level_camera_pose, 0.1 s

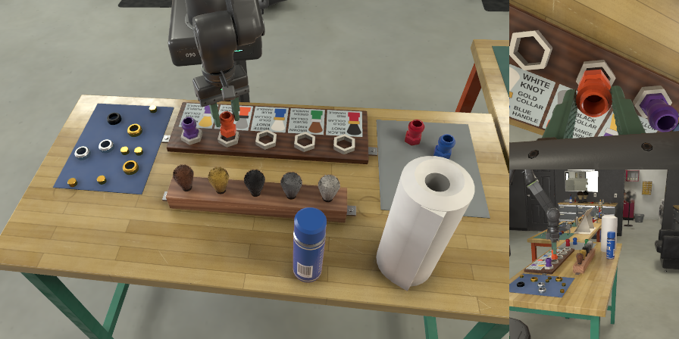R -110 705 743, 0 100 0, -93 0 -37, 35. Camera 1566, -5 77 64, 100 6 0
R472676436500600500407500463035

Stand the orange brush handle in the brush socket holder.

R472677436500600500407500463028
